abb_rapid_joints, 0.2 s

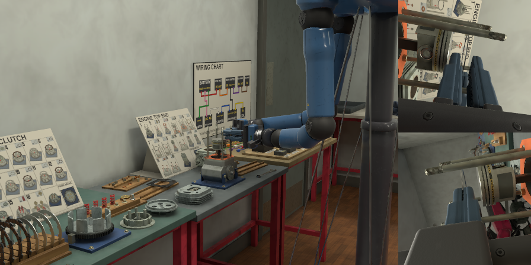R joints -1 1 78 93 -71 -11, 502 0 989, 33 95 -1, 0 -1 -100, 1. L joints -47 -15 94 -99 -50 14, 472 38 989, 100 2 0, 0 0 100, 13. Torso joints 783. Base. Camera -329 1968 1349, 43 -89 -17, -90 -44 0
T_ROB_R: MoveAbsJ [-0.7,1.1,78.5,93.3,-70.6,-11.3], vmax, fine, tool0;
T_ROB_R: g_MoveTo 0.7;
T_ROB_L: MoveAbsJ [-47.4,-14.7,93.8,-99.3,-49.6,14.4], vmax, fine, tool0;
T_ROB_L: g_MoveTo 13.0;
Set_torso [782.7];
Set_base [0.0,0.0,0.0];

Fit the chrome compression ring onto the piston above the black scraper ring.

T_ROB_R: g_MoveTo 0.0;
T_ROB_L: MoveAbsJ [-47.1,-14.5,93.6,-99.4,-49.3,14.5], vmax, fine, tool0;
T_ROB_L: g_MoveTo 14.5;
Set_base [0.0,-0.1,0.0];
